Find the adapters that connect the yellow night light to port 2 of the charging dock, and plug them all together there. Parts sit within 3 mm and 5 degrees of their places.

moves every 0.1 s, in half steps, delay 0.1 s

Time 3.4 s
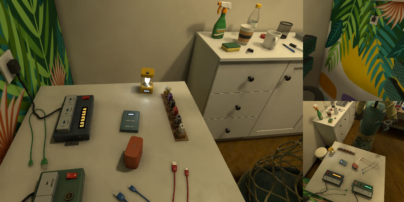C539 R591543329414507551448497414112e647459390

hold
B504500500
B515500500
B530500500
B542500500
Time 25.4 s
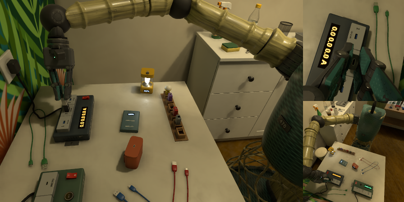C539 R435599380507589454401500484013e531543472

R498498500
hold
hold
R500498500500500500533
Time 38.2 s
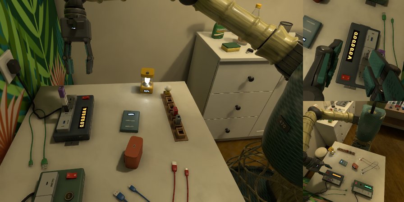C539 R451579391506589455401500485047e543532486

R599506533
R599506533500498498500
R599508533
R599510533
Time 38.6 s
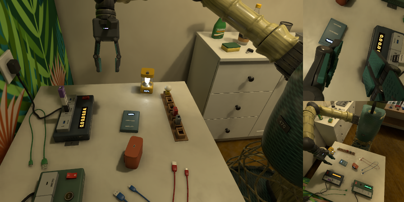C539 R473580398506589455401500485046e556531503

R599508533e561516566
R599508533
R597508533
R597510533500498498500
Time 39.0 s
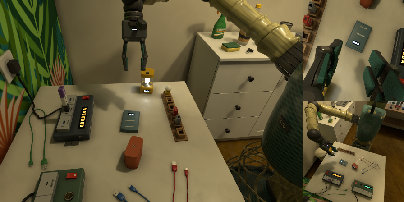C539 R494582406506589455401499485047e570533518

R595516537
R591524542
R584532546e570546555
R572540547
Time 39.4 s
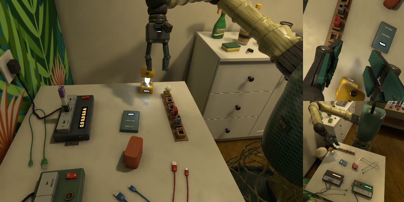C539 R514586414507589455401499485047e586538531

R553542542
R535540536
R520532525
R511522515
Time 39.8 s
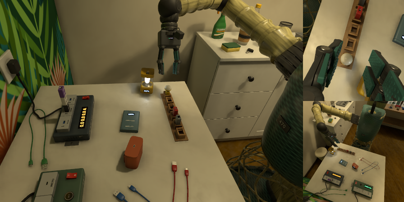C539 R525595423507589455401500484046e598548540

R505510508500500500500
hold
hold
R500500498
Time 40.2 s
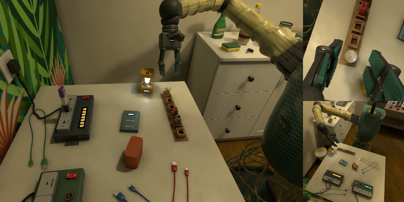C539 R526597425507589454401500484047e601550541

R500502498
R500516496
R500534494
R499548492
R501554492
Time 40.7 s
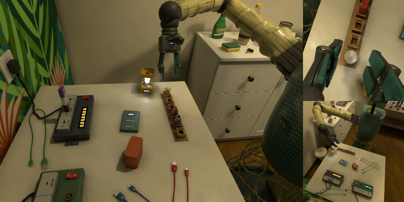C539 R526601424507589454401500484046e600551541

R501550490
R501540490
R501528492
R502518494
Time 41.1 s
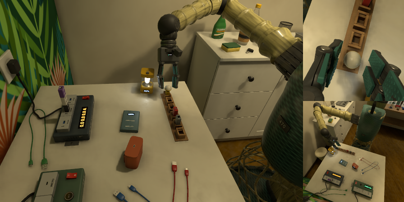C539 R526611422508589454401500484047e598553541

hold
hold
R500498498500500500460
R500500498500500500460
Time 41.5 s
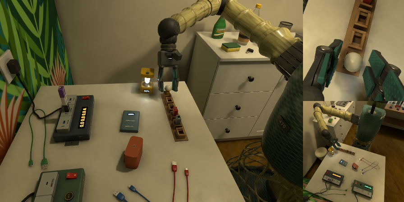C539 R526614421507589454401500484047e598553541

R500500500500500500460
hold
hold
R500500498500500500461
hold
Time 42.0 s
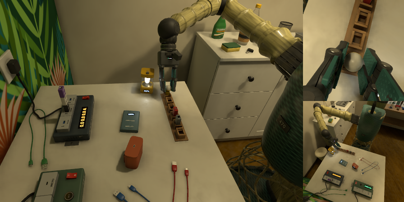C539 R526614422507589454401500484026e598553541

hold
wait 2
R500486498
R500470498
R502450500e504490500
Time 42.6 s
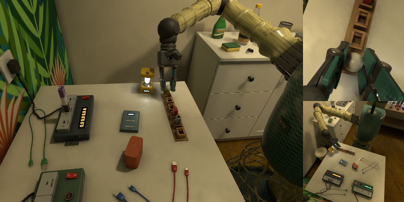C539 R526613421507589454401500484026e598553541

R500436498e502486498
R492422495e493478492
R477416488
R452430475
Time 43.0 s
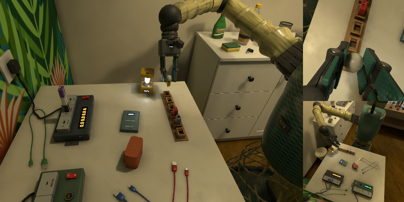C539 R525599421507589454401500484026e598550540

R427450465
R413470460
R409480460
R407484459e428474445
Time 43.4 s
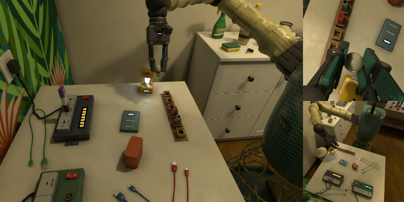C539 R511588415508589455401501484026e586540531

R407486459e428482443
R407486459e432484443
R407486459
R407486459
